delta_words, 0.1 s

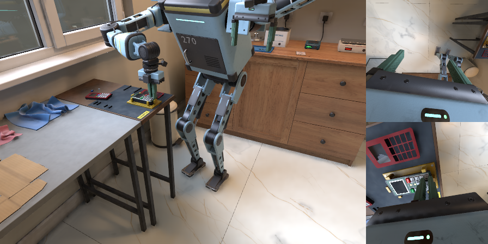R -155 479 1037, -2 100 1, 88 2 -47, 8. L 214 194 790, 0 100 0, -76 0 65, 110. Base. Camera 1288, -1 52 85, 100 3 0

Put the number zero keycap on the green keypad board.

R right 1 close 1 L right 0 B500500500
